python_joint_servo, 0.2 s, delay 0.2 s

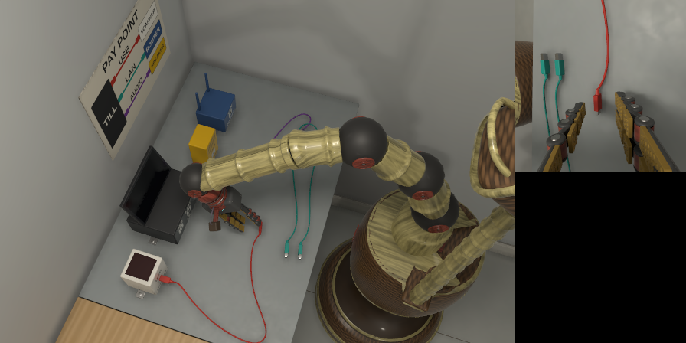R joints -25 26 11 84 2 85 93, 501 232 69, -42 -16 -90, 84 32 -44, 42. Torso joints 69. Camera 234 709 1408, 21 -42 -88, -90 -43 -1
arm.servo_j([-0.438, 0.449, 0.191, 1.464, 0.036, 1.490, 1.629])
arm.gripper.move(0.042)
torso.move(0.069)

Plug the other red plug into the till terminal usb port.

arm.servo_j([-0.437, 0.442, 0.202, 1.482, 0.035, 1.471, 1.628])
arm.gripper.move(0.018)
